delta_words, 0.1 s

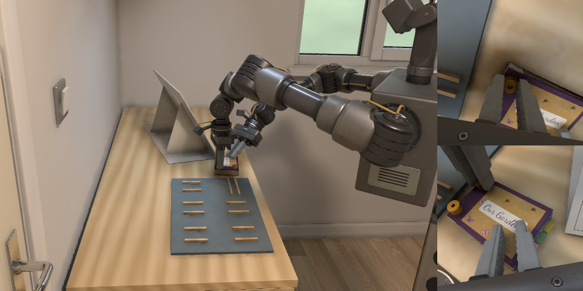R 72 626 1487, -56 60 -57, -71 0 70, 14. L 28 625 1396, 0 100 0, -22 0 97, 16. Base. Camera 1483, 1 37 93, 100 -4 0

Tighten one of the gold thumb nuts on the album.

R right 1 down 9 tipright 1 L left 1 down 1 away 1 cw 20 close 8
